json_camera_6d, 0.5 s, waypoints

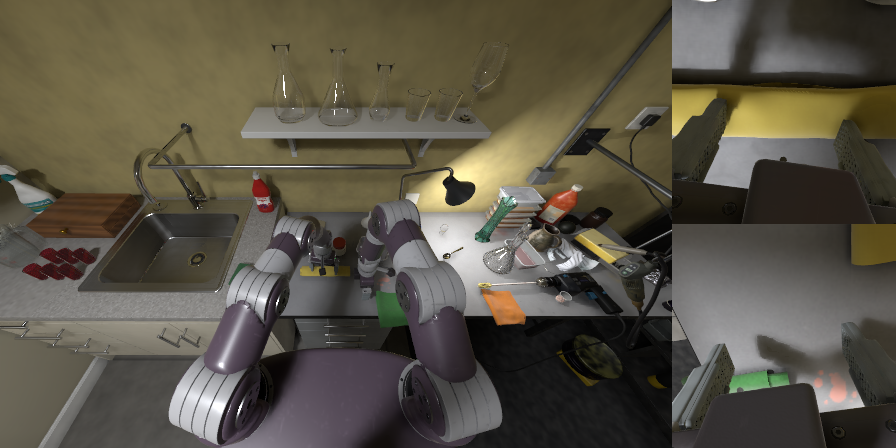R 113 250 910, 0 67 74, -1 -74 67, 94. L -51 198 980, 0 66 75, 99 12 -11, 94. Base. Head 0 48. Camera 1695, 0 -67 -74
{"right": {"position": [0.113, 0.250, 0.910], "rotation": [-1.000, 0.011, -0.005, -0.011, -0.743, 0.669], "gripper": 0.094}, "left": {"position": [-0.051, 0.198, 0.980], "rotation": [0.164, -0.739, 0.653, 0.986, 0.120, -0.111], "gripper": 0.094}, "base": [0.000, 0.000, 0.000], "head": [-0.002, 0.838]}

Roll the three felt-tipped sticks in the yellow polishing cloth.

{"right": {"position": [0.113, 0.250, 0.911], "rotation": [-1.000, 0.011, -0.005, -0.011, -0.743, 0.669], "gripper": 0.094}, "left": {"position": [-0.051, 0.192, 0.990], "rotation": [0.164, -0.739, 0.653, 0.987, 0.120, -0.111], "gripper": 0.094}, "base": [0.000, 0.000, 0.000], "head": [-0.003, 0.838]}
